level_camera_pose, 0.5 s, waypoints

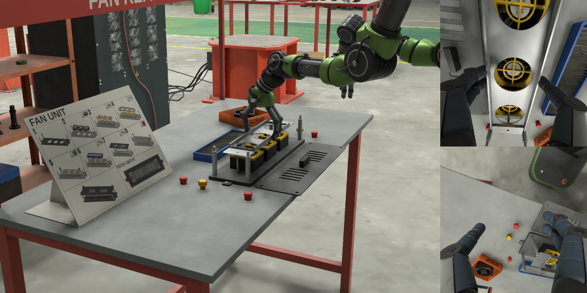R 436 470 1987, 0 100 0, -5 0 -100, 97, tips 0 -58 146, 12 56 147, -12 57 147. L 124 553 1763, 0 100 0, -89 0 47, 80, tips 0 49 145, 12 -49 147, -12 -49 147. Base. Camera 647, 0 32 95, 100 1 0
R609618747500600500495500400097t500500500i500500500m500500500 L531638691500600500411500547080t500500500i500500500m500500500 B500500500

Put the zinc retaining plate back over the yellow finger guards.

R609618747500600500495500400098 L531642691500600500411500547065t500478498i500517499m500517499
